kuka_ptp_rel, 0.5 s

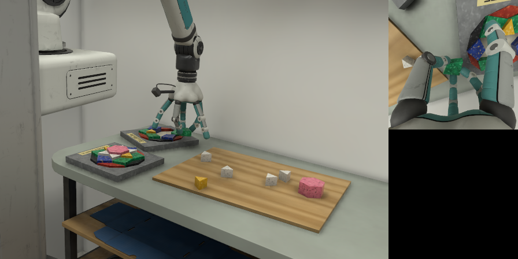R joints 2 57 82 0 41 4, 671 -21 73, -1 0 -100, 100 -10 -1, 31, tips 0 -23 146, 89 -29 145, 14 19 146, -14 20 146, -95 -31 143. Torso joints 842. Base. Camera -445 -509 416, 89 36 -27, 39 -92 7

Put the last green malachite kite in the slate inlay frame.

PTP_REL {A1 -6.91, A2 11.76, A3 -23.66, A4 -0.19, A5 11.50, A6 4.23}
GRIP(16.2)
